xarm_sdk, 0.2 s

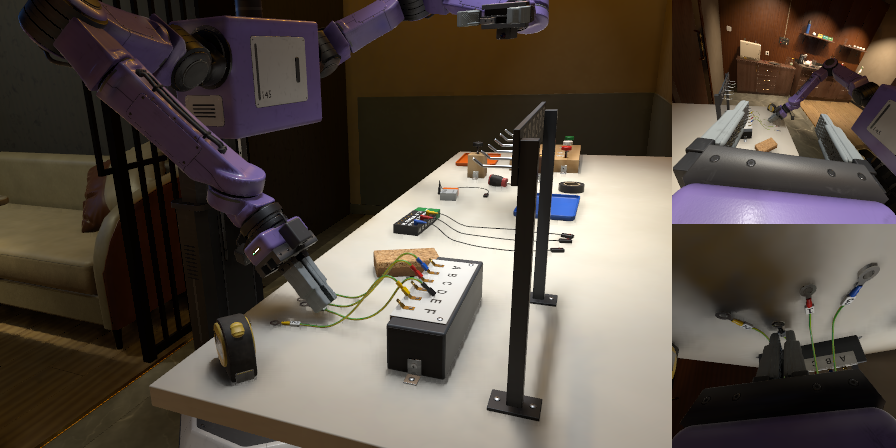R 496 -429 29, 67 2 -75, -1 100 2, 9. L 565 94 425, -17 -98 -7, -99 17 2, 94. Camera 897 -1021 354, -51 81 -29, 85 52 -4
right.set_servo_cartesian([496.2, -428.5, 29.0, 178.7, 41.8, 180.0])
right.set_gripper_position(80)
left.set_servo_cartesian([564.6, 93.8, 424.7, 161.1, -85.7, -80.9])
left.set_gripper_position(850)

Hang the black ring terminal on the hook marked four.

right.set_servo_cartesian([503.1, -429.1, 82.6, 171.4, 41.0, 169.6])
right.set_gripper_position(2)
left.set_servo_cartesian([564.3, 94.4, 424.9, 161.1, -85.8, -81.0])
